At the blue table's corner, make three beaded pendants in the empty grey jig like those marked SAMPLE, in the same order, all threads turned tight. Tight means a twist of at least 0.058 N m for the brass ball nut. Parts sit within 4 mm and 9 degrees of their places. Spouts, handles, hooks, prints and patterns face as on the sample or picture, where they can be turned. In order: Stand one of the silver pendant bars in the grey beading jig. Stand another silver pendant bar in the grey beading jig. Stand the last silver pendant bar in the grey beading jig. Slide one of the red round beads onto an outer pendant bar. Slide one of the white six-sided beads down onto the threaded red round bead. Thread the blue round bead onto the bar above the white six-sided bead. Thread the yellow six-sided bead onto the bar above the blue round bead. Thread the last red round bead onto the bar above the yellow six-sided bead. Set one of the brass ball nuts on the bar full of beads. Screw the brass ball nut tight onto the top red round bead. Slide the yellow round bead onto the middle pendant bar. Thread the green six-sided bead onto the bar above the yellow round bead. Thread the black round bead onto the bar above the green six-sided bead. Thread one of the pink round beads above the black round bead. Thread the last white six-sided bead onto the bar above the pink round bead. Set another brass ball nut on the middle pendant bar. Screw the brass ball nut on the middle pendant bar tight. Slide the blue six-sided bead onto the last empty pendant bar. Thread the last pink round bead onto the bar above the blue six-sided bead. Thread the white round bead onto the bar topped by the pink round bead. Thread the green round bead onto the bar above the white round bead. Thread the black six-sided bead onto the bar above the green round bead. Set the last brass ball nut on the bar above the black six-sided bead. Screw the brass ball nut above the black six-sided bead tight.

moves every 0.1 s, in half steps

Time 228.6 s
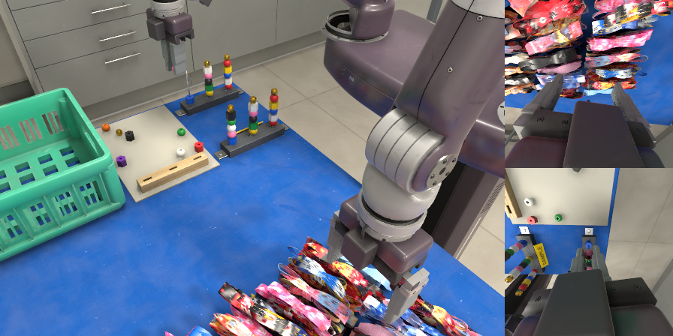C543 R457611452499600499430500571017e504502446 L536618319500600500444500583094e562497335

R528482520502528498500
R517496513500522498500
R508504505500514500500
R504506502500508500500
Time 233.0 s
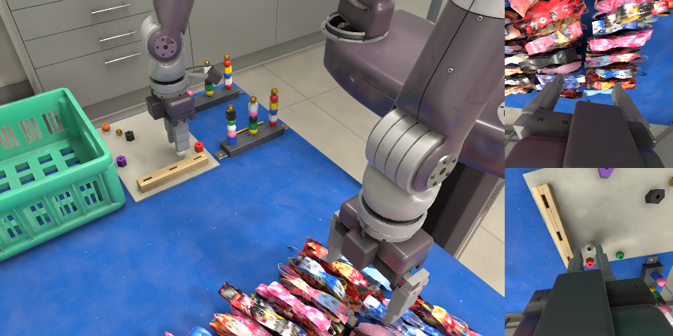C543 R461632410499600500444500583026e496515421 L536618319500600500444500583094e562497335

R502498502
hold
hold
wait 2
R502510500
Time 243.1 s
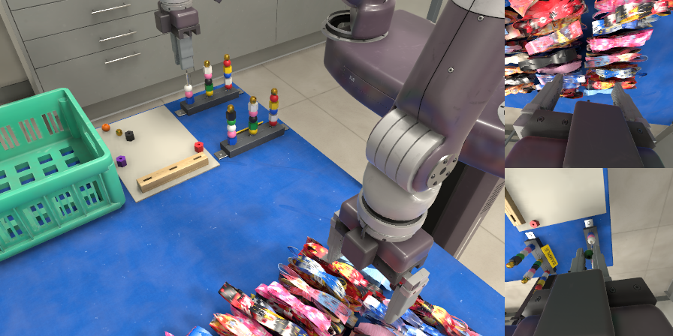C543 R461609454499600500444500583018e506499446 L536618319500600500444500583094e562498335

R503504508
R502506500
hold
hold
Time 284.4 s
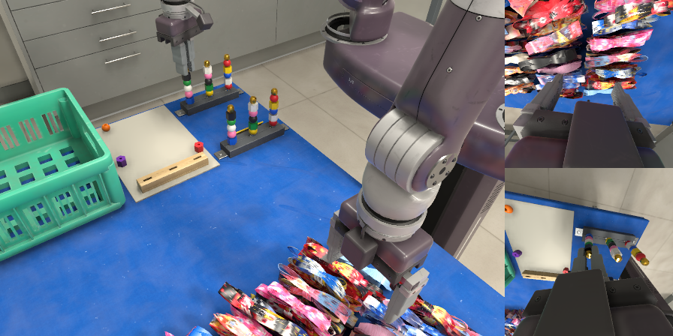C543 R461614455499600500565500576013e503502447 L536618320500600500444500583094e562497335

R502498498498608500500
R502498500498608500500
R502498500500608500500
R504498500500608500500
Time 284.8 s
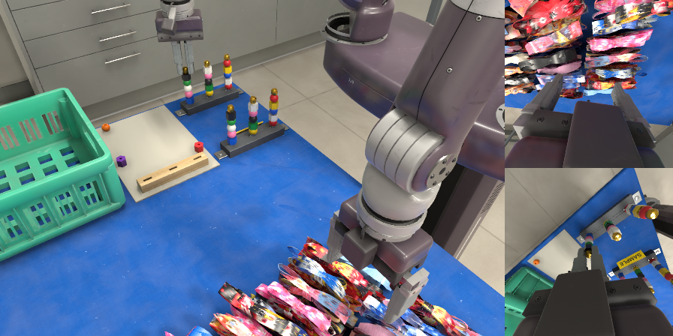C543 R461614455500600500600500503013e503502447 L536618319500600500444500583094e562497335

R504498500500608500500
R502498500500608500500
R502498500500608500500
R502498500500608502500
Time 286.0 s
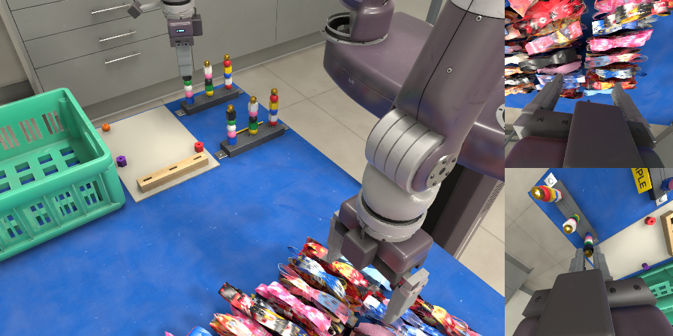C543 R461614454499600500518500402020e503502447 L536618319500600500444500583094e562497335

hold
R504496500498492500500
R504496500500454500500
R502498500500412500500
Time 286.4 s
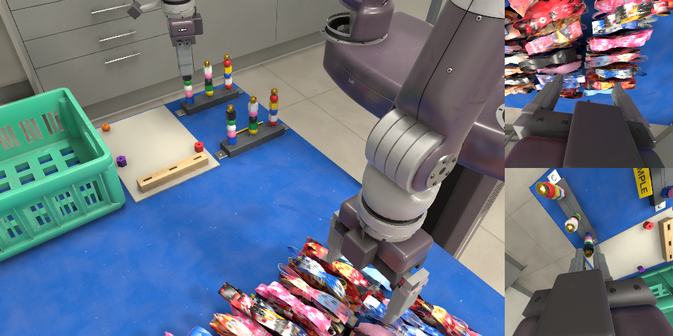C543 R461614454499600500533500406020e503501447 L536618319500600500444500583094e562497335

R502500500500394500500
R502498500500392500500
R502498500500392500500
R502498500500392500500
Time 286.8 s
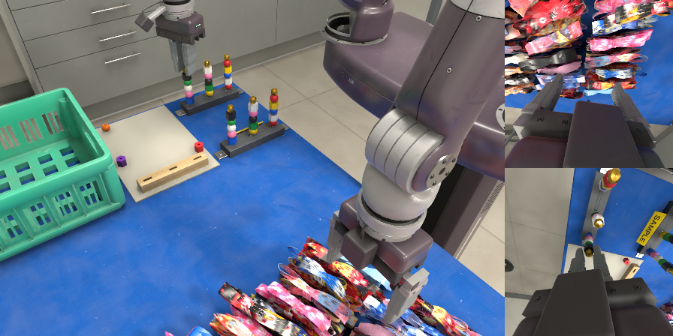C543 R461614454499600500592501460020e503501447 L536618319500600500444500583094e562497335

R502498500500390500500
R502498500500390500500
R504498500500392500500
R504498500500392500500
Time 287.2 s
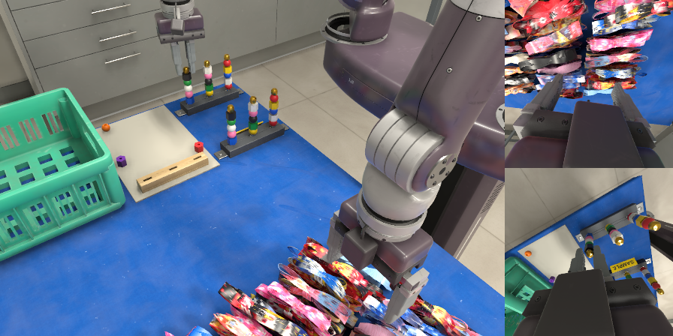C543 R461614454499600500591500541020e503501447 L536618319500600500444500583094e562497335

R502498500500392500500
R502498500500392500500
R502498500500392500500
R502498500500390500500
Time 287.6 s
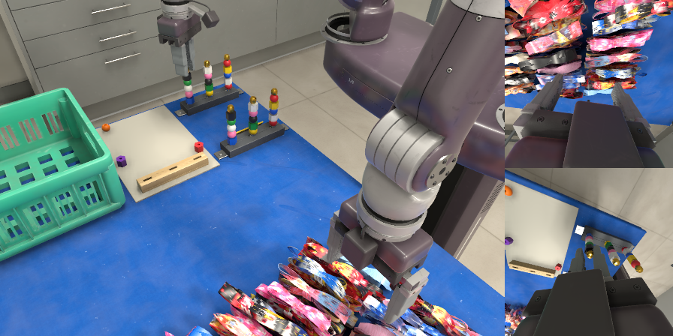C543 R461614454499600500531500595020e503501447 L536618319500600500444500583094e562497335

R502498500500390500500
R502498500500392500500
R504498502500392500500
R504498502500392500500
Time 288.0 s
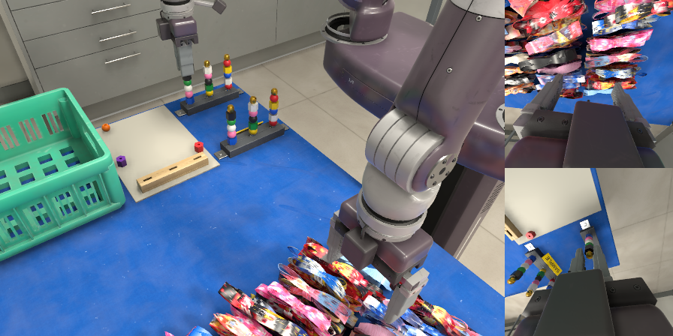C543 R461614454499600500450500587020e503501447 L536618319500600500444500583094e562497335

R502498500500392500500
R502498500500390502500
R502498500500392502500
R502496500500392500500
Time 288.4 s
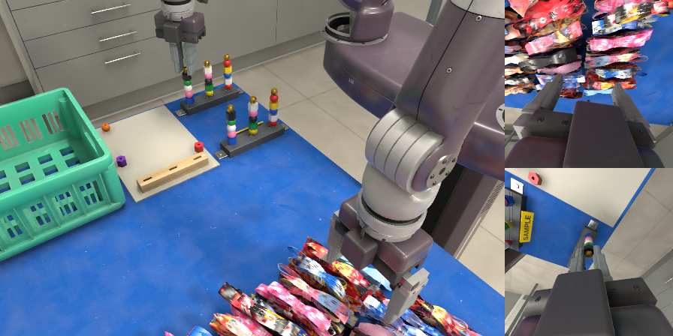C543 R461614455499600500402499522020e503501447 L536618319500600500444500583094e562497335

R502496500500390500500
R502498500500390500500
R502498500500392502500
R502498500500398502500
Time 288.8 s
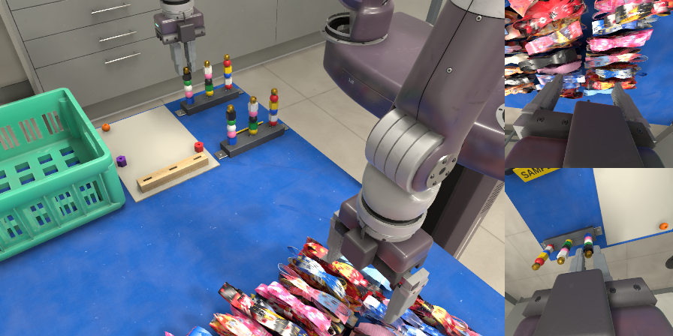C543 R461614454499600499418499442020e503501447 L536618319500600500444500583094e562497335

R504498500500428500500
R504498500500464500500
R502498500
hold
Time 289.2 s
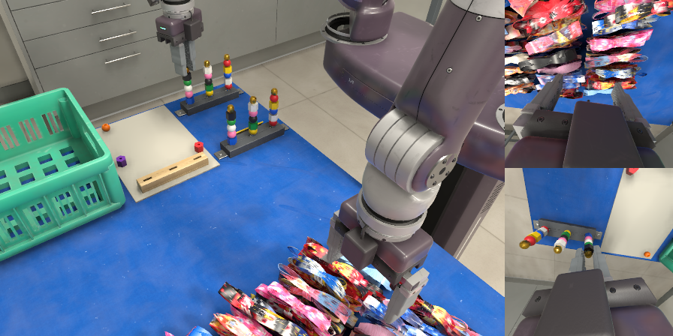C543 R461614454499600500444499417020e503501447 L536618319500600500444500583094e562497335

R502498500500500500500
R502498500500500500490
hold
hold
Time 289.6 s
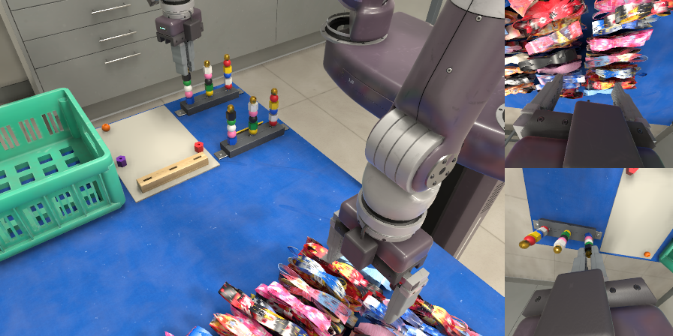C543 R461614454500600500444499417013e503501447 L536618319500600500444500583094e562497335

hold
R502498500500508502500
R502498500500520502500
R504498500500546500500
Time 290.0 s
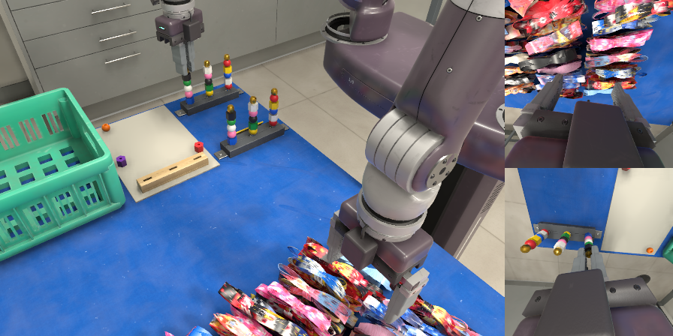C543 R461614454499600500434499425013e503501447 L536618319500600500444500583094e562497335

R502498500500578500500
R502498500500598500500
R502498500500604500500
R504498500500606500500
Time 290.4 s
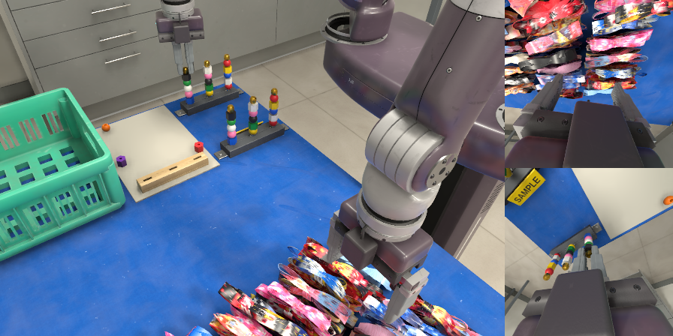C543 R461614455499600500401499489013e503501447 L536618319500600500444500583094e562497335

R504498500500606500500
R502498500500606500500
R502498498498604500500
R502498498498604500500
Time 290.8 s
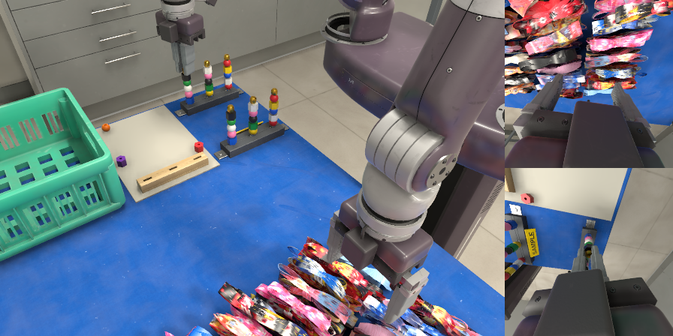C543 R461614454499600500423499564013e503501447 L536618319500600500444500583094e562497335

R502498500500606500500
R502498500500606500500
R504498500498604500500
R504498500498606500500
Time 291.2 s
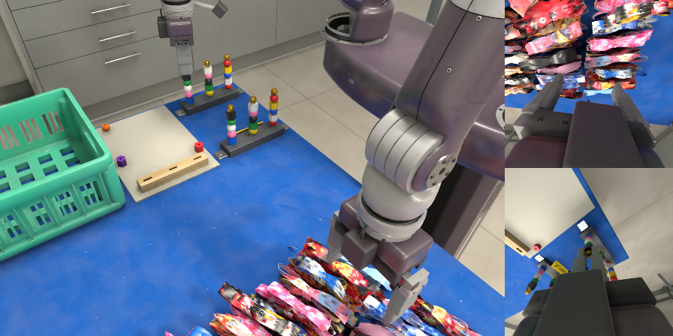C543 R461614455499600500493500600013e503501447 L536618319500600500444500583094e562497335

R502498500500606500500
R502498500500606500500
R502498500498606500500
R502498500498604500500
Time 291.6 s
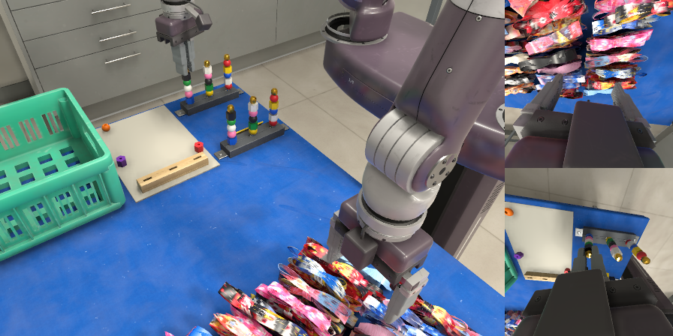C543 R461614455499600500568501574013e503501447 L536618319500600500444500583094e562497335

R502498500500604500500
R502498498500606500500
R504498498498606500500
R504498500498606500500
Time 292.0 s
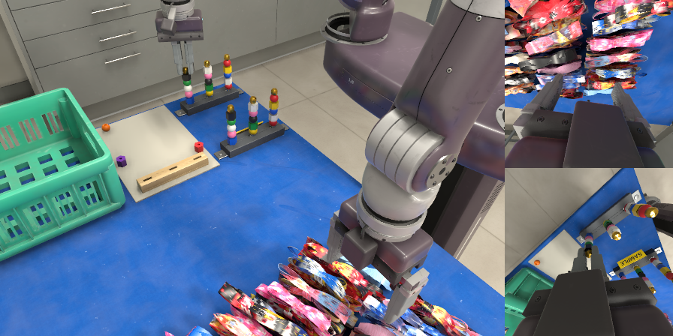C543 R461614454499600500600501502013e502501447 L536618319500600500444500583094e562497335

R502498500500604500500
R502498500500580500500
R502498500500538500500
hold
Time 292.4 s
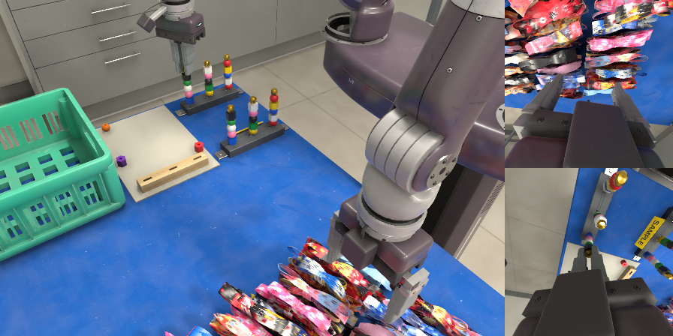C543 R461614454500600500590500456013e502501447 L536618319500600500444500583094e562497335

hold
R502498500500516502500
R502498500500532502500
R504498500500536500500
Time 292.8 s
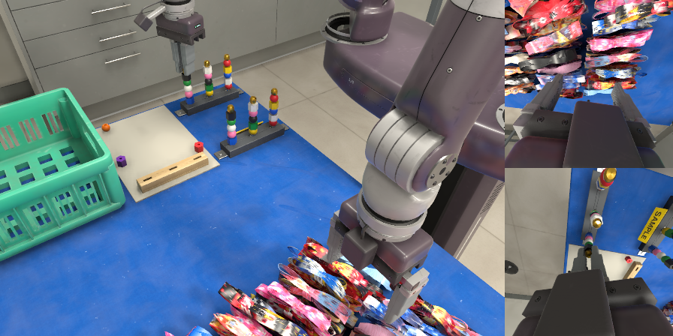C543 R461614454499600500582501443013e503501447 L536618319500600500444500583094e562497335

R502498500500534500500
R502498500500494500500
hold
hold
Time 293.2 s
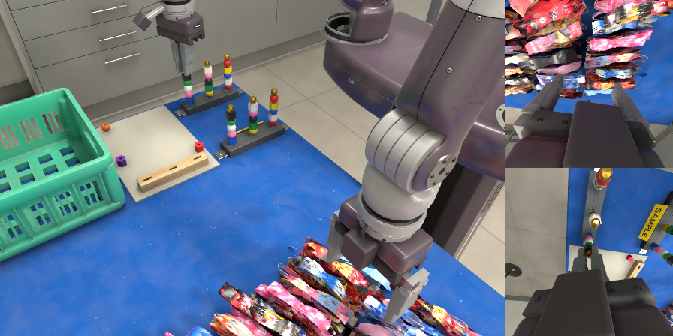C543 R461614454499600500582501443013e502501447 L536618319500600500444500583094e562497335

hold
hold
R502498500500500500514
hold
hold
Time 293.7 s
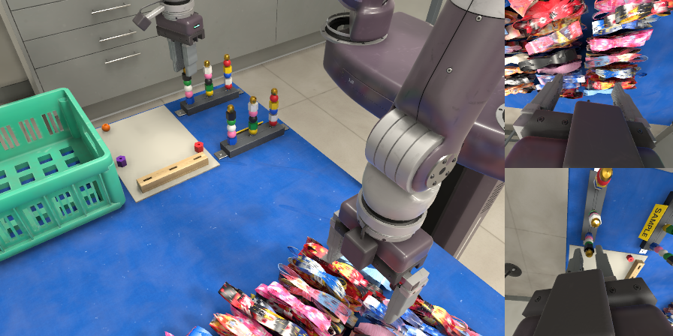C543 R461614454499600500582500443027e502501447 L536618319500600500444500583094e562497335

hold
R504498500500494502500
R504498500500460502500
R502498500500424500500
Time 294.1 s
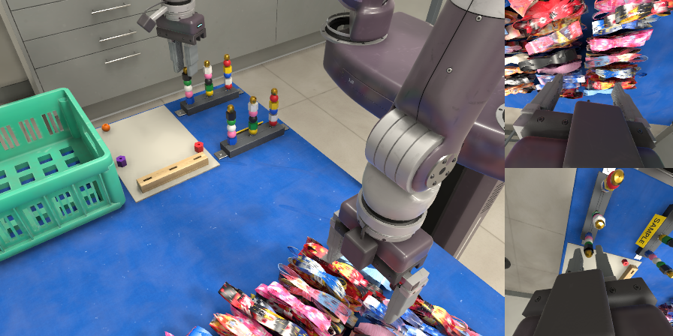C543 R461614454499600500592501461027e503501447 L536618319500600500444500583094e562497335

R500498500500408500500
R502498500500406500500
R502498500500406500500
R502498500500406500500
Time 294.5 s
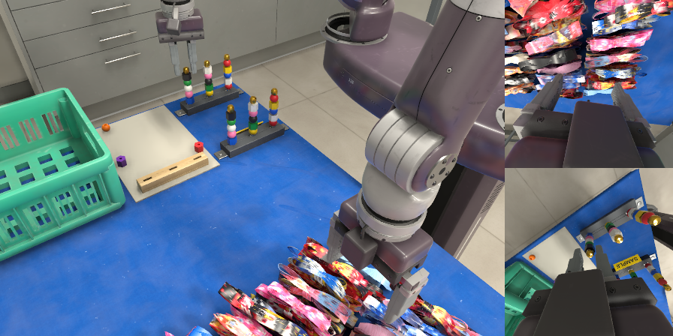C543 R461614454499600499595501532027e502501447 L536618319500600500444500583094e562497335

R504498500500406502500
R504498500500404502500
R502498500502406500500
R502494500502412500514
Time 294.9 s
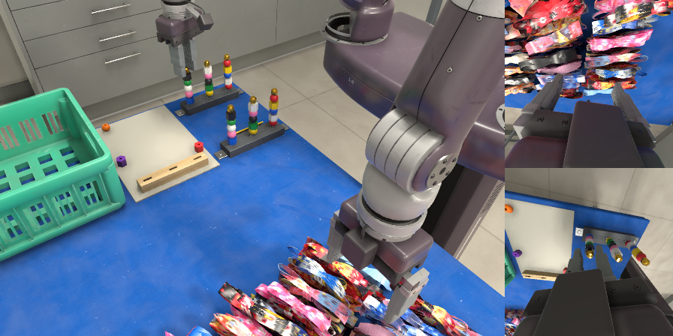C543 R461614454499600500550500586029e503501447 L536618319500600500444500583094e562497335

R502484500500440500500
R504468502500470500500
R508442505500476500500
R515420507500468500500
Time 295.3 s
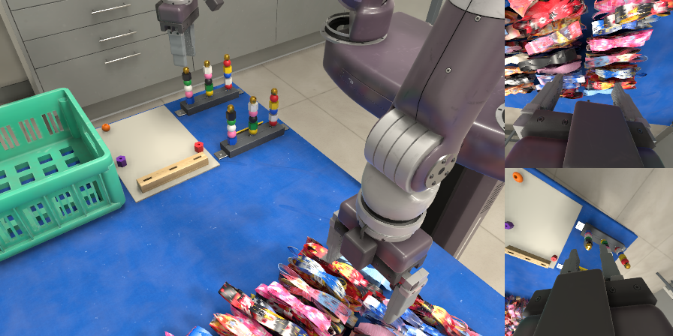C543 R462605455499600500523501597041e507497447 L536618319500600500444500583094e562497335

R521412513500464500500
R525416514500464500500
R521432513500468498500
R513450509500474498500
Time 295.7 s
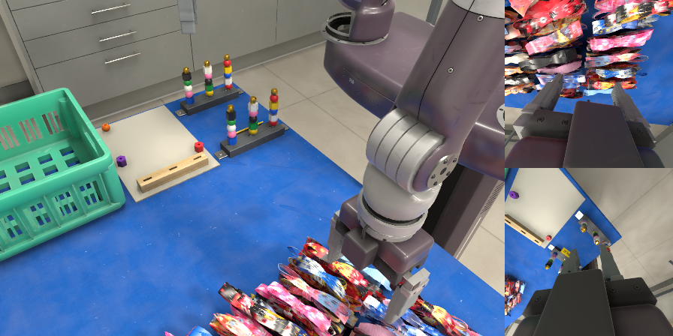C543 R466588458499600500497500600041e519489446 L536618319500600500444500583094e562497335

R506474504500486498500
hold
hold
hold
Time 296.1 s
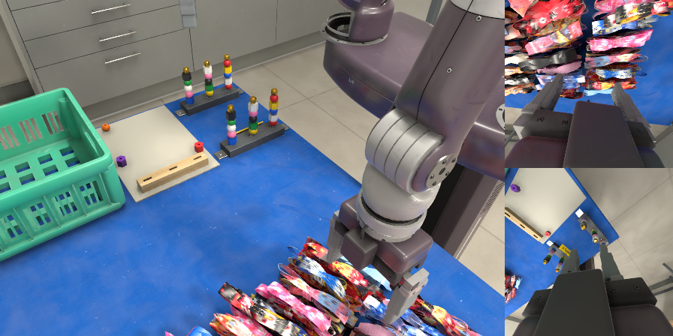C543 R466587458499600499493500600041e520488446 L536618319500600500444500583094e562497335

hold
hold
hold
hold
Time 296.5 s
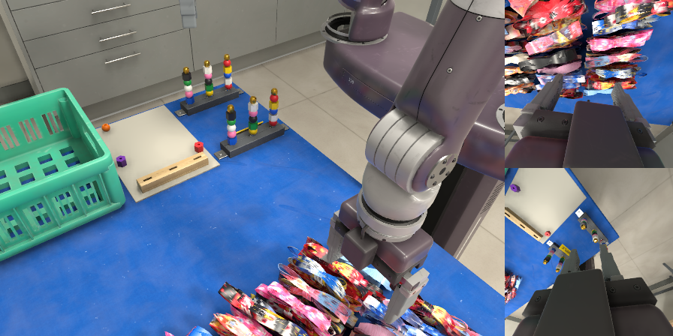C543 R466587458499600500493500600041e520488446 L536618319500600500444500583094e562497335

hold
hold
hold
hold
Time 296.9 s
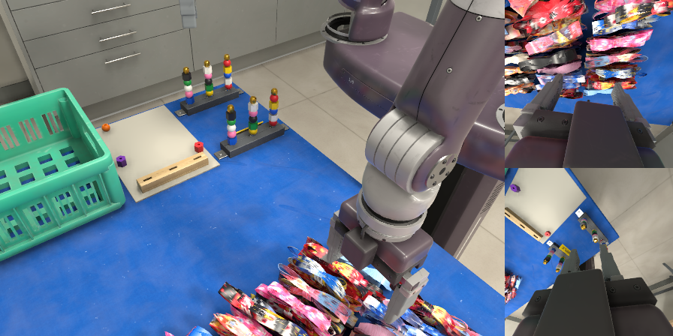C543 R466587458499600500493500600041e520488446 L536618319500600500444500583094e562497335

done
